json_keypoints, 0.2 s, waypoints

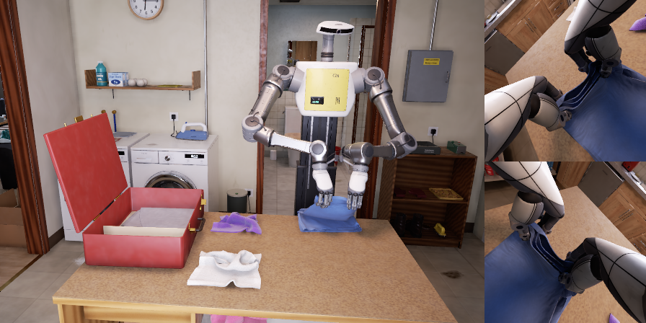R 586 -40 126, -30 -6 -95, 92 25 -30, 0, tips 18 48 132, 27 62 137, 7 61 136, -11 53 131. L 585 81 124, -30 5 -95, -92 25 30, 0, tips 19 -50 131, 25 -65 137, 5 -61 137, -11 -54 131. Base. Camera 2144 -264 729, -96 -8 -27, -9 100 1
{"right": {"points": [621.9, -33.3, 240.2, 576.7, -42.4, 129.0, 595.1, -37.5, 122.9], "thumb": [18.3, 48.0, 131.8], "index": [27.3, 61.7, 136.6], "middle": [6.8, 61.0, 136.4], "ring": [-11.3, 53.0, 131.5]}, "left": {"points": [620.6, 74.5, 238.0, 575.3, 83.5, 126.8, 593.7, 78.6, 120.7], "thumb": [18.7, -50.1, 131.3], "index": [25.1, -64.9, 136.6], "middle": [5.4, -61.1, 136.5], "ring": [-11.1, -53.8, 131.3]}, "base": [0.0, 0.0, 0.000]}

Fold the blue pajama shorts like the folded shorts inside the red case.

{"right": {"points": [622.9, -30.8, 238.5, 578.2, -41.9, 127.3, 596.6, -37.2, 121.2], "thumb": [22.4, 82.2, 111.7], "index": [19.7, 34.3, 123.4], "middle": [5.8, 45.9, 128.2], "ring": [-11.2, 52.7, 130.9]}, "left": {"points": [622.6, 72.3, 237.1, 577.4, 83.2, 126.1, 595.9, 78.6, 119.9], "thumb": [22.8, -81.5, 112.7], "index": [20.5, -35.4, 122.8], "middle": [5.4, -45.6, 128.5], "ring": [-11.2, -54.1, 131.3]}}
